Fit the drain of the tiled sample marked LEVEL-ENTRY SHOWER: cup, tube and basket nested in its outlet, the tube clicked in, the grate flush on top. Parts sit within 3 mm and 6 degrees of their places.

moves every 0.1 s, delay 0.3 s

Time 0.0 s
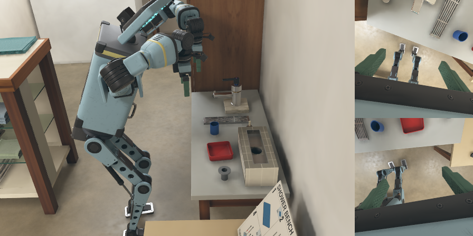C532 R496686598500600500510500401110e438643549 L513704691500600500510500401110e482644763

hold
L500500501
L499500502 B500499499
L499500503 B501498499
L499500504 B501497498
L499500505500499500500 B501496498
L497500507 B501495497
L496500508 B502494496
L497500509500499500500 B502494496
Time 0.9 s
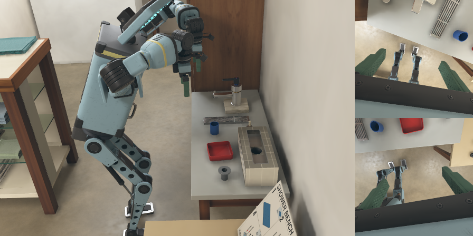C532 R496686597500600500510500400110e438643548 L513704692500600500510500400110e482644763

L497500510 B503493495
L495500512500499500500 B503492495
L495500513500499500500 B503491494
L495500513500499500500 B503490494
L494500515500498500500 B503489493
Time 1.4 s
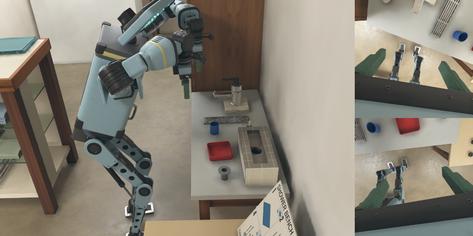C532 R496686592500600500508500400110e437643544 L513704692500600499510499401110e483644764

L494500516e491497514 B503489493
L494500517500499501500 B504488492
L493499518500498500500 B504487492
L493501519501498500500 B504487492
L493500519501498500500 B504486491
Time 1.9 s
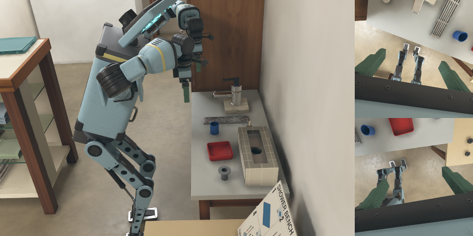C532 R496686585500600500506500400110e436643538 L513704692500600499510499401110e484644764

L492500520 B505486491
L492500521500498500500 B505485491
L492500522 B505485490
L492500522500498501500e486501519 B505484490
L491500522500498501500 B505484490
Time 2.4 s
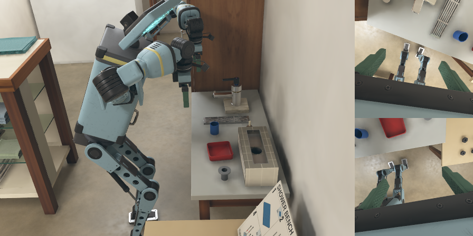C532 R496686575500600500503500400110e435643530 L513704692500600500510500401110e485645764

L491500522500498500500 B505484490
L491500523500498500500 B505484490
L492500523500498500500 B505484490
L492500523500498500500 B505483489
L491500524501498500500e483505519 B505483489
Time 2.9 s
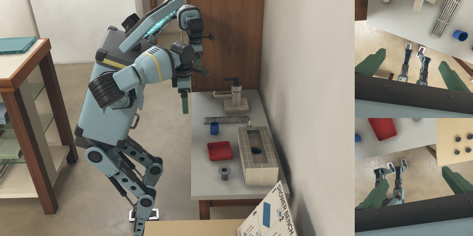C532 R496686563500600500499500400110e433643521 L513704692500600499510499401110e485647765

L491500523501498500500e482505519 B505483489
L491500523500498500500e482507518 B505484490
L491500523500497500500 B505484490
L491499523 B505484490
L491500522500498501500 B505484489
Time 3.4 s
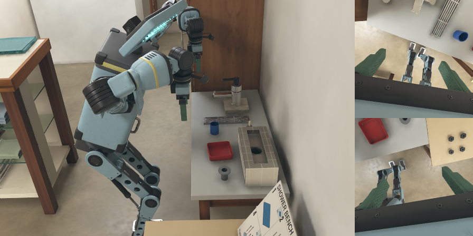C532 R495686551500600500495500400110e430643512 L513704692500600500510500400110e484651764

L492500522500498501500 B505484490
L492500522500498500500 B505484490
L492500521500498500500 B505485491
L492500520501498500500 B504486491
L492500520501498500500 B504486491
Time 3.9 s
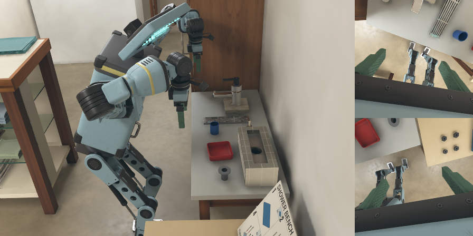C532 R493686539500600500491500400110e427643502 L513704692500600499510499401110e482657763

L493500519 B504486491
L494500518500499500500e484510511 B504487492
L494500517500498500500e484509510 B504488492
L493500517 B504489493
L494500516500499500500 B504489493
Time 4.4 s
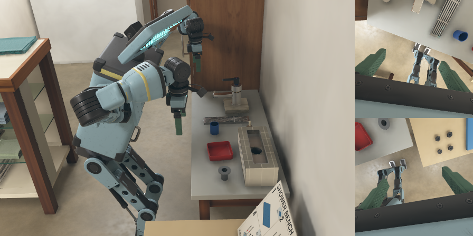C532 R491686529500600500488500401110e424643494 L513704692500600500510500400110e480664760

L495500514500498500500 B503490493
L495500512 B503490494
L495500512 B503491495
L496500511500499500500 B502492495
L497500510 B502494495
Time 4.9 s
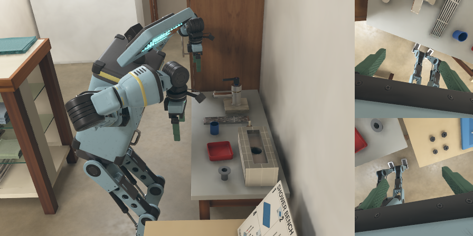C532 R490686521500600500485500401110e421643488 L513704692500600499510499401110e477670758

L497500509 B502494496
L497501507500499500500 B502495497
L498500505 B501496498
L498500504 B501497498
L499500504 B501498498
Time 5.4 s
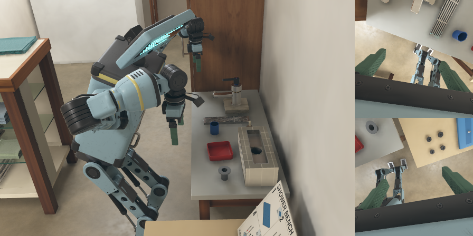C532 R488686515500600500483500401110e419643484 L513704692500600499510499400110e476675755

B500498499
L500500501
hold
hold
hold
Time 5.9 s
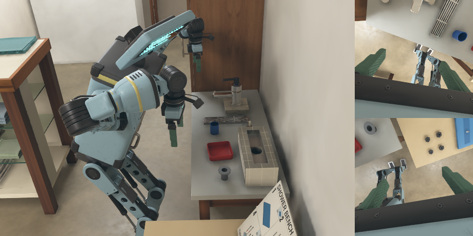C532 R488686513500600500483500402110e419643482 L513704691500600499510499400110e476676754

hold
hold
hold
B501497500
B503490500
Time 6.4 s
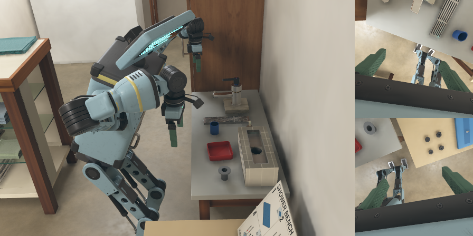C532 R488686513500600500483500402110e419643482 L513704691500600499510499400110e475677754

B505481500
B507475500
B508473500
B507476500
B505483500
B502492500
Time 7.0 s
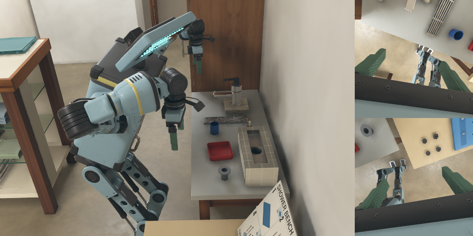C532 R489686506500600500483500402110e419643475 L513704684500600499510499400110e476677747

hold
hold
hold
hold
hold
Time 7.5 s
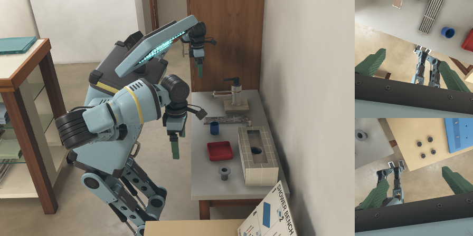C532 R489686498500600500483500402110e420643467 L514704676500600500510500400110e477676739

hold
hold
R498503495 L502506495500500500460
R496508488 L505513489500501500460
R492515478500501500500 L509523480500502500460e517499494
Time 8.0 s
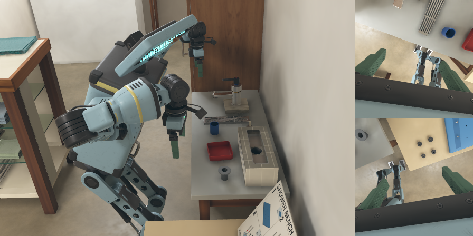C532 R489686498500600500483500402110e420643467 L514704676500600499510499400110e477677739

R489520469500502500500 L513531472500503500460
R488524465500502500500 L514536468500503500460
R488524465500502500500 L514535470500503500460
R490518473 L510527477500503500460
R494512483e503536493 L507518485500502500463
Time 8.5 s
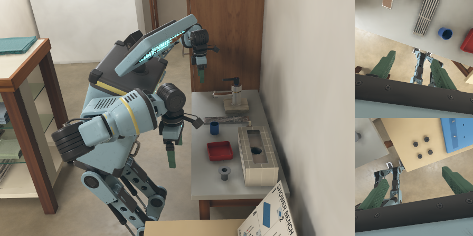C532 R486691490500600500481500402110e416654461 L518714668500600500507500400066e484675736

R496508488e494511499 L505513490
R495507489499501501500e485493503 L504512491
R495508488 L504512491499501499500
R495508487 L505512490
R494511482 L508519485500502500500e517499488
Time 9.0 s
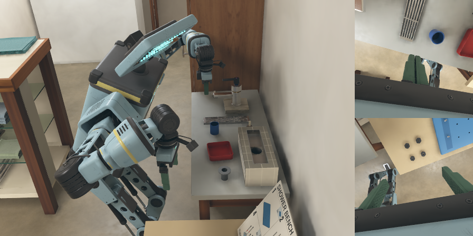C532 R482700477500600500480500402110e415677455 L523727657500600500503500400000e495673729

R491518474500501499500 L511531476500503500500e528499478
R490518472500502499500 L513539472500503500500e533504474
R493513479e488493506 L512540472500503500500e531509473
R496507490e495497503 L510534479500502500500e524510478
R499502497499500500500 L506525488
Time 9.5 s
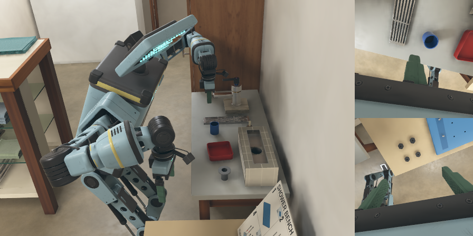C532 R478707468500600500478500402110e404669459 L526737649500600500500500400000e504674723

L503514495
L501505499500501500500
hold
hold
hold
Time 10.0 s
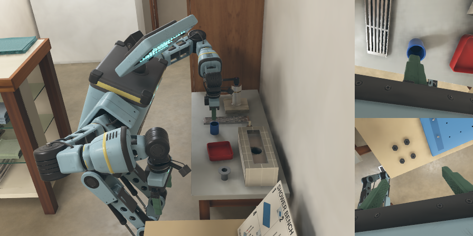C532 R476710462500600500477500403110e400666461 L530753639500600500497500400000e515678712

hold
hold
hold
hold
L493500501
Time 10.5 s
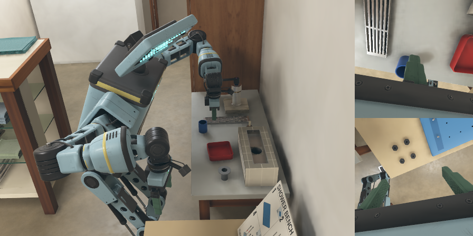C532 R476710462500600500477500403110e400666461 L530753639500600500496500400000e515678712

L484499504
L473499507
R499500500 L466498509
L470498508
L479499505e493498507
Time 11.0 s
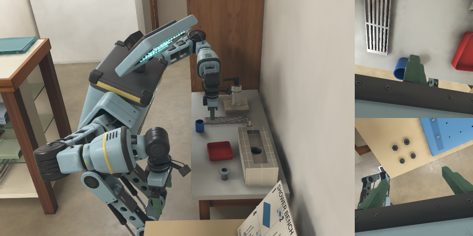C532 R476710462500600500477500403110e400666461 L527753640500600500496500400000e514678714

L490500502
hold
hold
hold
L497506502
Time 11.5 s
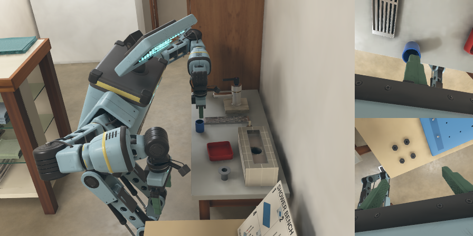C532 R475710462500600500477500403110e399666461 L514752644500600500496500400000e509678718

L494513503
L494519502
L496521501
L498517501
L500511500499500500519
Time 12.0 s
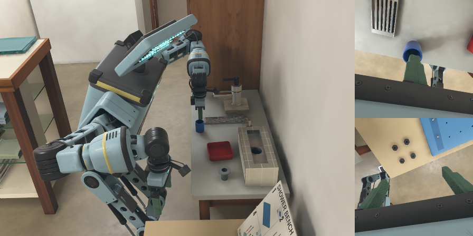C532 R476710462500600500477500403110e399666461 L513755644500600500496500400000e509680719

L500506500
hold
hold
hold
hold
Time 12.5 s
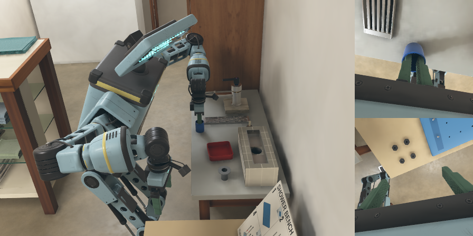C532 R476710462500600500477500403110e399666461 L512763645500600500496500400015e510684719

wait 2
L501493500
L502484498
L510475489501500499500e508484492
L518469480e516479481
L525469472500500499500e519478476
L528473468500500499500
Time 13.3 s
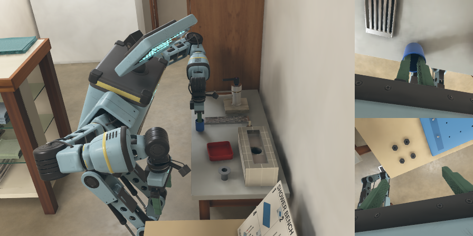C532 R476710462500600500477500403110e399666461 L512760645499600499496499400016e509683719

L531476466500500499500
L531479465500500499500
L532479465500500498500
L532481464e517488464
L532483464500500498500e514488463
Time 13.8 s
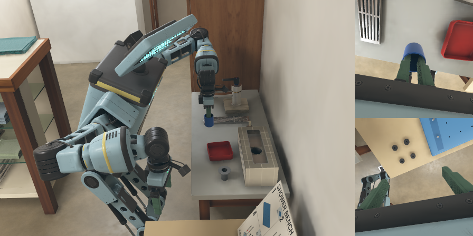C532 R476710462500600500477500403110e399666461 L525744629501600500496500400016e519673705

L533484463
L533486463
L533487463499500498500
L533490463
L534491463500500498500
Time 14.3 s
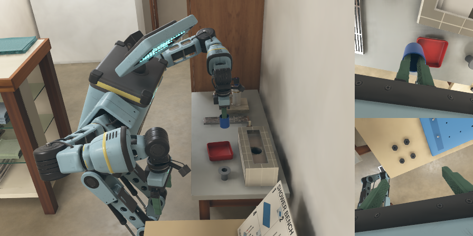C532 R476710462500600500477500403110e400666461 L541734609504600500497501400016e527667685

L535494462500500498500
L534498462500500498500
L531506465
L528513470500500498500
L519517481
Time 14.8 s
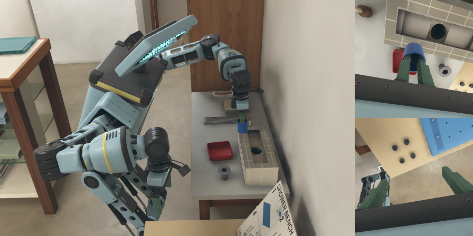C532 R476710462500600500477500403110e399666461 L559729588506600500497500400016e531668662

L509516491
L503510498
L501504500
hold
hold
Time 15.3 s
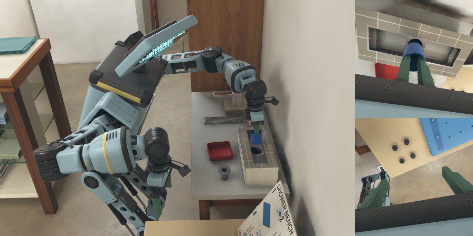C532 R476710462500600500477500403110e399666461 L570735575507600500497500400016e530675643

hold
L500508500499500501500e500502501
L500517499498500502500e501507500
L500521499
L500518499
L499513499
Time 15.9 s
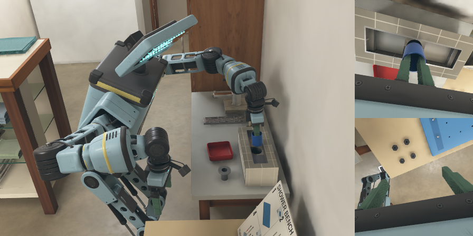C532 R475710462500600500477500403110e399666461 L570737574507600499497500400016e531676643

L499510500500500501500
L501510500500500503500
L502512500500500505500
L501517500500500505500
L501521500500501503500
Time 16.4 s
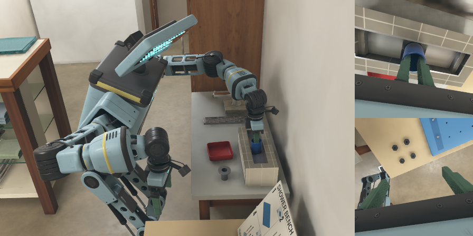C532 R475710462500600500477500403110e399666461 L570745574505600498497498400016e531680643

L501522500
L500520500500500501500
L500514500
L500509500
L500504500
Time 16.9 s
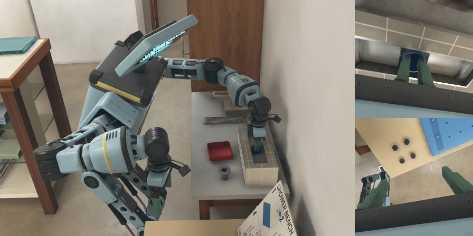C532 R476710462500600500477500403110e399666461 L571755574499600498496498400016e531687639

hold
hold
R505503507500500500464 L500500500500500500492
R510507516500499500500
R517512528500498500500
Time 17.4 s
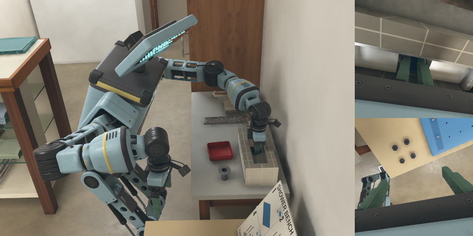C532 R476710462500600500477500403110e399666461 L571759574498600498496498400016e530690639

R523515538500498500500 L500499500
R525518543501498500500 L500492500
R526518543501497500500 L501483500
R526519544501497500500e563564496 L500472500
R526519545500497500500e560548504 L498465503500500500529
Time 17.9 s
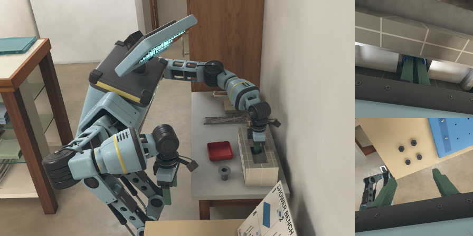C532 R483715473500600499479499402074e409673457 L571759574498600498496498400005e530690639

R527518546500497500500e556528509 L491469515
R527519546500497500500e551516511 L482480530500499500500
R527520546500497500500e548509513 L476489541500498500500
R526519545500497500500e545503515 L475490546500497500500
R526519545501497500500e543498517 L475491549501497500500
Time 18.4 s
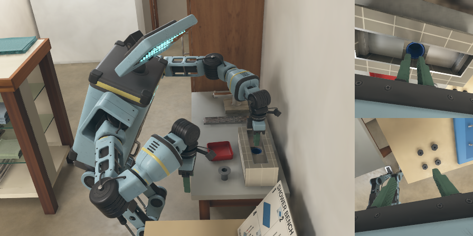C532 R497725496500600500484500401074e440699455 L569745576498600498496498400022e531681644

R526520544501497500500e542496519 L475493550501497501500
R526520544500497499500e542502524 L477494551500497501500
R526521544500497499500e541509528 L478495552500497501500
R525521545e538504529 L480496552e480494551
R525523544501498500500e536504531 L481498552501498501500
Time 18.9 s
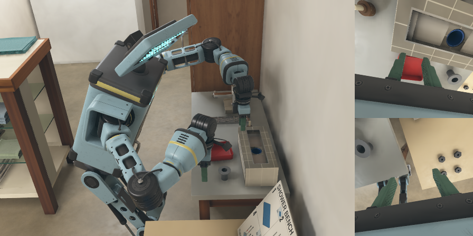C532 R513735520499600500490500401074e465701463 L557740601499600499501499400034e531674674

R525522542500497499500 L482496552500497500500
R523524539500497500500 L482498554501497500500
R517520530 L484497553501497500500
R510517518500499500500 L485499553500497501500e465506542
R505509507 L486499553500497501500e461507540
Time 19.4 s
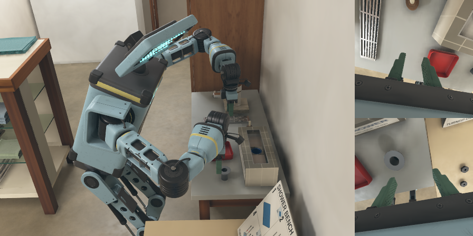C532 R527747543500600500494500400074e486704479 L547738630499600499506499400034e521672702

L488499553501497500500e460510536
R499501500 L489501554e459514533
L490502554501498500500e458515529
L491502555500497500500e457516525
L492503554500497500500e458516521
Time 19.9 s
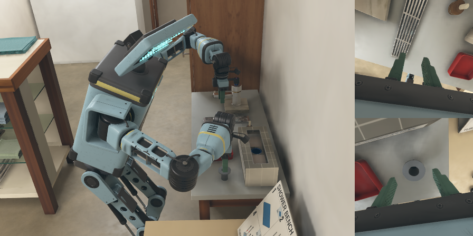C532 R533754552500600500496500400074e492707487 L541737659499600499511499401034e501676726

L494504554501497500500
L495505554501497500500
L496508555501497500500
L497510555501497500500
L499513553
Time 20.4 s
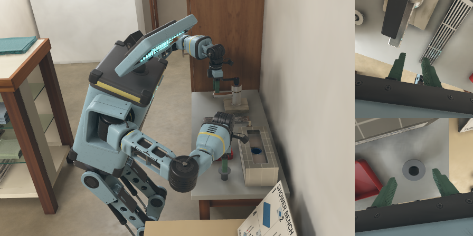C532 R533754552500600500496500400074e492708487 L537738688500600499516499401034e478685739

L501516551500498500500
L502522548500497500500e487507500
L503527543e493507500
L502526528
L501521513
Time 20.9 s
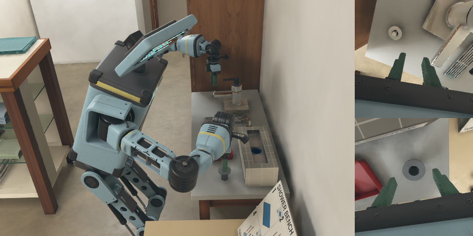C532 R533754552500600500496500400074e492708487 L537744717500600499520499402034e464691743

L501512504
hold
hold
hold
R501505500
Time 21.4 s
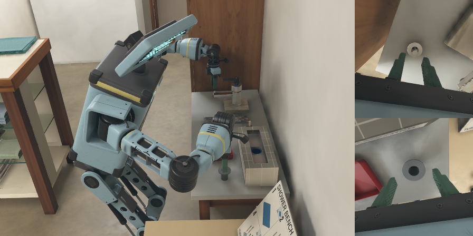C532 R533754552500600500496500400074e492708487 L538756731500600499522499402034e462692743

R501509500
R500513500
R500514500
R501512500
R501508500
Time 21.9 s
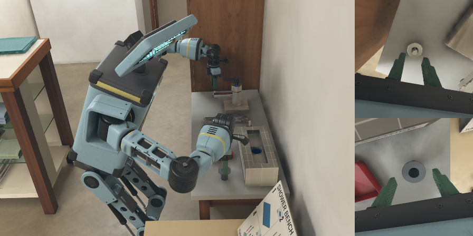C532 R533757552499600500496500400074e492709487 L538756731500600499522500402034e462692743

R500504500
hold
R500500500500499499460
R500501499500499499460
R500501499500500500460
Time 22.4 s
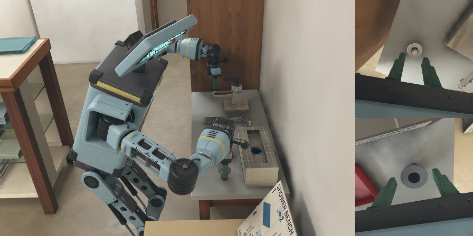C532 R533761552499600500496500400074e491711488 L538756731500600499522499402034e462692743

R500500500500500501460
R500500500500500500490
R500500500500500500490
R500500500500500500490
hold
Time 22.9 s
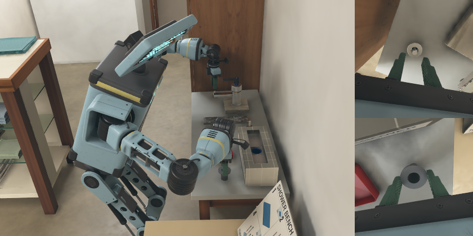C532 R533761552500600500497500400052e491711487 L538756731500600499522499402034e462692743

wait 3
R500491500
R501481501
R505466503
R510455507
R518452512
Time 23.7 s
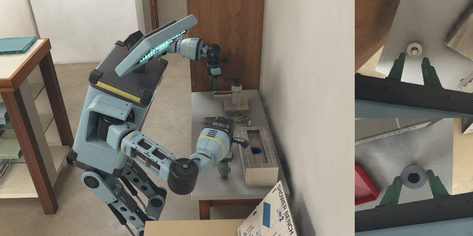C532 R533759552500600500497500400052e491711487 L538756731500600499522500402034e462692743

R525456517e519465521 L500501500
R532464521e521465529
R538470525
R542480528
R544488529
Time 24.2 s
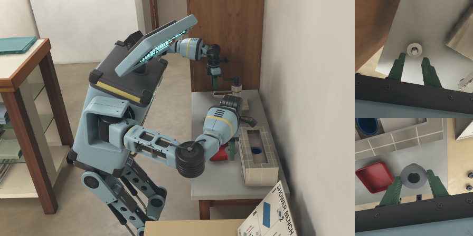C532 R542736557500600500497500400052e499698494 L538756731500600499522500402034e462692743

R543502528
R539511525
R526518517
R513518508
R505513502
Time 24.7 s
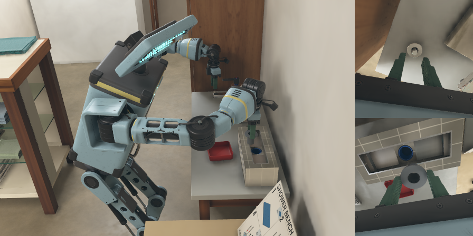C532 R565730572499600500497500400052e509688517 L538756731500600500522500402034e462693743

hold
hold
hold
R500505499
R500511498
R500520499
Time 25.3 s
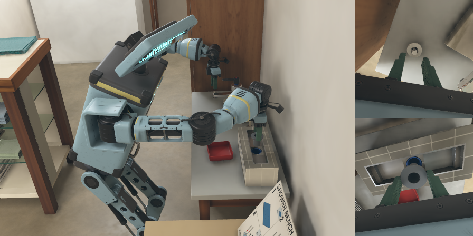C532 R571735575500600500497500400052e511690527 L538756730500600499522499402034e462693743

R500527500
R500529500
R500526500
R500520500
R500516500
